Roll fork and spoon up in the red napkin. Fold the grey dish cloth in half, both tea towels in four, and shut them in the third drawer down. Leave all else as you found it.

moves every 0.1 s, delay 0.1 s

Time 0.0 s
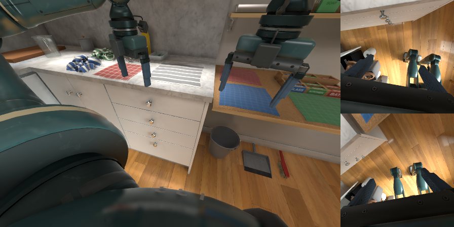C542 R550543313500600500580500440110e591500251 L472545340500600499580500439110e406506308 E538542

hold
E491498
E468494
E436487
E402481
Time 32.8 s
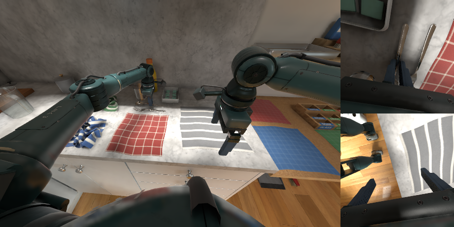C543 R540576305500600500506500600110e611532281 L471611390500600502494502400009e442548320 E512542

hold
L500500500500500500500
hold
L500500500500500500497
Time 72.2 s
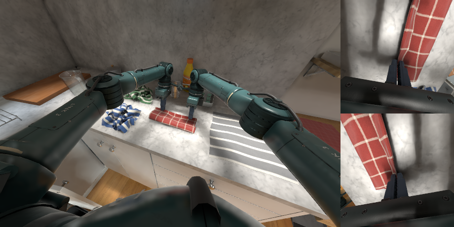C543 R527608358493598480534521592008e559549299 L491606372492598480466478408009e454546321 E512542

hold
hold
hold
hold
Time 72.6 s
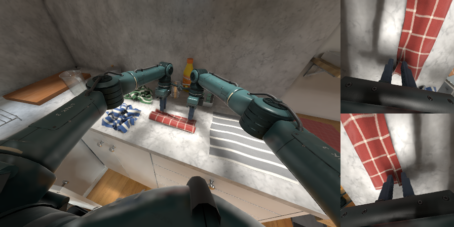C543 R527608358493598480534521592020e559549299 L491606372492598480466478408020e455546321 E512542

hold
hold
R501497502501500500500 L500497503501501499500
R502493505503500499500 L501494505503501498500
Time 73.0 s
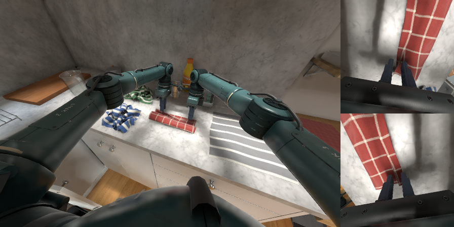C543 R527608358493598480534521592020e559549299 L491606372492598480466479409020e455546321 E512542

R503490506504501499500 L502490507504500498500
R502489506504500499500 L502489506504500498500
R502487505505500498500 L503488506505500498500
R501485504506500498500 L502487505506500498500
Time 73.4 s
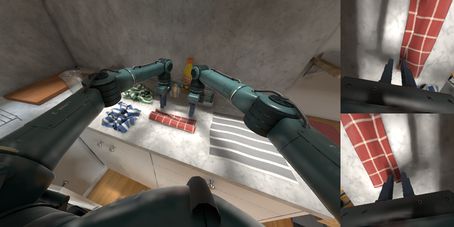C543 R528604361494599486535515593020e561547299 L492602375495599486465485408020e453544321 E512542

R501485501505500498500e515490500 L500486501506500498500e481488501
R499485498505500498500 L499486496505500498500
R497486494504500498500 L498487492504500498500
R496486492504500498500 L498489490504500498500
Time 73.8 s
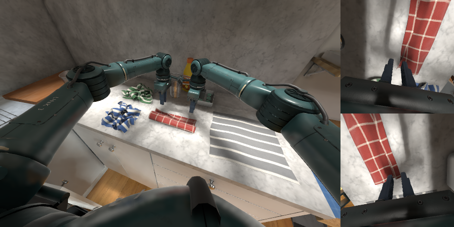C543 R528596360498600495535506593020e570542299 L492595374498600495464494407020e443538321 E512542

R496489490503500499500 L497492488503500498500
R495491489503500499500 L497493488503500499500
R496493490 L498494489502500499500
R496495492502500499500 L498496490502500499500
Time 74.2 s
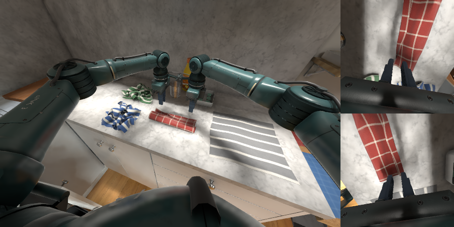C543 R526592356499600499535501594020e574541299 L491592370500600499464499407020e436537320 E512542

R498498495 L498498494
R499499498500500500500
hold
L500501500
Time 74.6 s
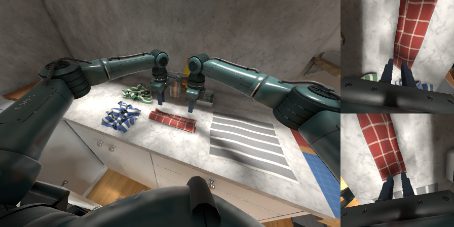C543 R526591355500600500536500593020e576540298 L490591368501600501465501407020e432536319 E512542

hold
hold
R497502496500500500538 L499502496500500500540
R495504493 L499504491500500500540
R493506490 L498505489499500500540
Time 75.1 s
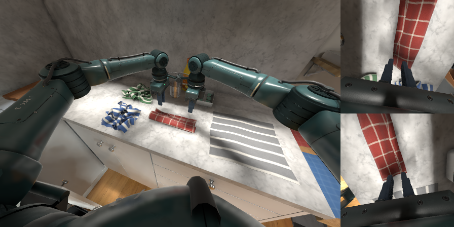C543 R525592354500600500536500593024e576541298 L490592367500600500464501407020e432536319 E512542

R493507489 L498506488499500500535
R492508488 L497508486
R492510488 L497510486
R492512489 L498512487
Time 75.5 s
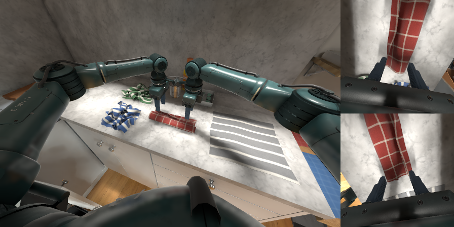C543 R522594349500600500536500593058e578542298 L489594362500600500464500407056e428537318 E512542

R494514491 L499514489
R496515494e502503499 L499515493
R499516497e500505500 L499516497
R500516500e499507500 L499516499
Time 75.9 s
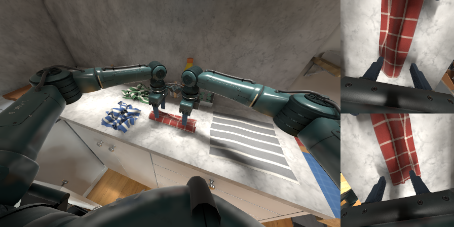C543 R520601345500600500536500593058e579545298 L489601357500600500464500407064e425541317 E512542

R500517500 L500516500
R500516500 L500515500
R500514499 L500514500
R500512500 L500512500e501503500
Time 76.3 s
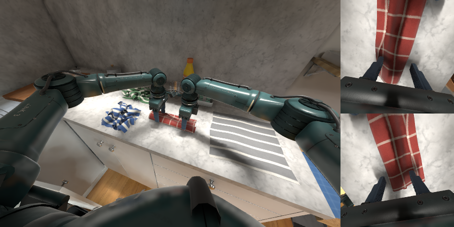C543 R520607345500600500536500593058e578548297 L489607357500600500464500407064e425543317 E512542

R500510500 L500509500e502499501
R500506500 L500506499e500499500
Le500501500
hold
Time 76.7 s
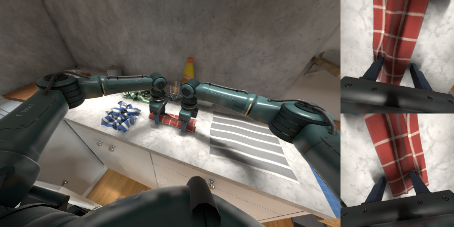C543 R520611345500600500535500593058e578550297 L488611357500600500464500407064e425544317 E512542

hold
hold
hold
R500500500500500500497 L500500500500500500497
hold
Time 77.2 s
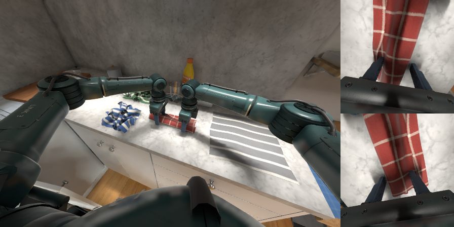C543 R520612345500600500536500593058e578551297 L489611357500600500465500407064e425544317 E512542

R500500500500500500497 L500500500500500500497
R500500500500500500497
L500500500500500500497
R500500500500500500497
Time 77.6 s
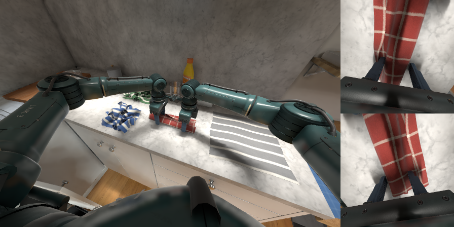C543 R520612345500600500536500593052e578551297 L489611357500600500464500407059e425544317 E512542

L500500500500500500497
R500500500500500500497
L500500500500500500497
R500500500500500500497
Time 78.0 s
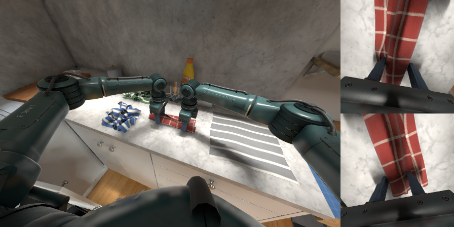C543 R520612345500600500536500593046e578551297 L489611357500600500465500407053e425544317 E512542

L500500500500500500497
R500500500500500500497
L500500500500500500497
R500500500500500500497
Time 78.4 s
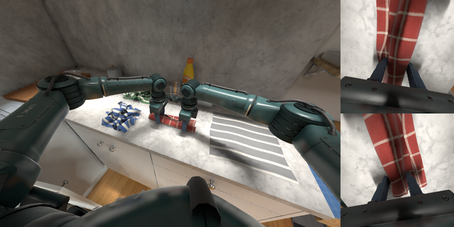C543 R520612345500600500536500593040e578551297 L489611357500600500465500407044e425544317 E512542

L500500500500500500497
R500500500500500500497
L500500500500500500497
R500500500500500500497
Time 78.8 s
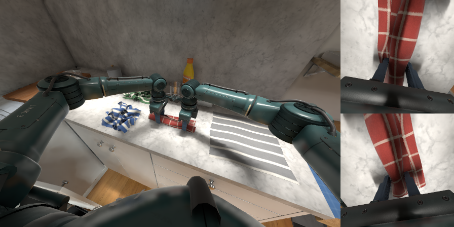C543 R520612345500600500536500593034e578551297 L489611357500600500465500406041e425544317 E512542

L500500500500500500497
R500500500500500500497
L500500500500500500497
R500500500500500500497
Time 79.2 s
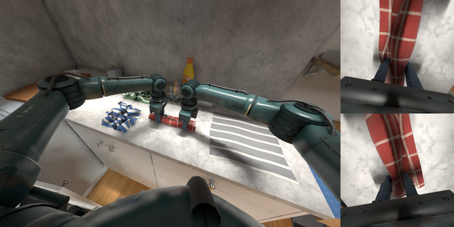C543 R520612345500600500535500593028e578551297 L489611357500600500465500406034e425544317 E512542

L500500500500500500497
R500500500500500500497
L500500501500500500497
R500500500500500500497
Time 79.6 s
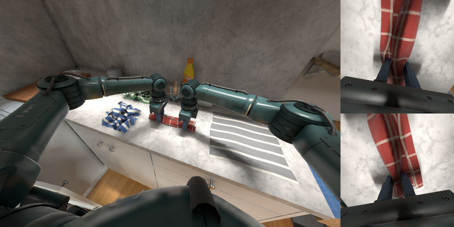C543 R520611345500600500536500593022e578551297 L489611357500600500465500406031e425544317 E512542

L500500500500500500497
R500500500500500500497
L500501500500500500497
R500501500500500500497
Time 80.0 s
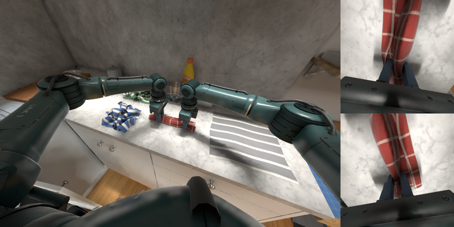C543 R520611345500600500535500593016e578551297 L489611357500600500465500406025e425544317 E512542

L500501500500500500497
R500501500500500500497
L500500500500500501497
R500500501500500500497
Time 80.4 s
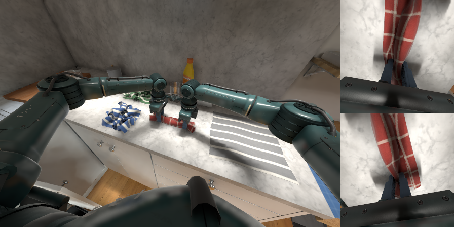C543 R520611345500600500535500594011e578551297 L489611357501600500465500406020e425544317 E512542

L499501500500500500497
R501501501
L499501499
hold
